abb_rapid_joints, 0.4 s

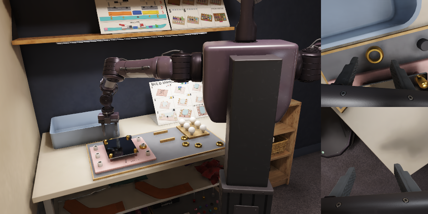R joints 95 38 -110 109 -72 -2 79, 427 -139 921, 0 0 -100, 99 -14 0, 69. L joints 81 78 -113 58 -61 15 -97, 372 656 845, 0 -1 -100, 16 -99 1, 57. Torso joints 777. Base. Camera -868 169 1459, 93 14 -34, 14 -99 -4
T_ROB_R: MoveAbsJ [95.0,37.6,-110.1,109.3,-72.4,-1.8,78.8], vmax, fine, tool0;
T_ROB_R: g_MoveTo 69.2;
T_ROB_L: MoveAbsJ [80.9,78.2,-112.9,58.0,-61.2,14.8,-96.9], vmax, fine, tool0;
T_ROB_L: g_MoveTo 57.5;
Set_torso [776.7];
Set_base [0.0,0.0,0.0];

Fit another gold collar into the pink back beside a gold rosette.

T_ROB_R: MoveAbsJ [95.0,37.6,-110.1,109.3,-72.4,-1.7,78.8], vmax, fine, tool0;
T_ROB_L: MoveAbsJ [80.4,78.1,-113.0,58.1,-60.3,14.7,-96.3], vmax, fine, tool0;
Set_base [0.1,0.0,0.0];
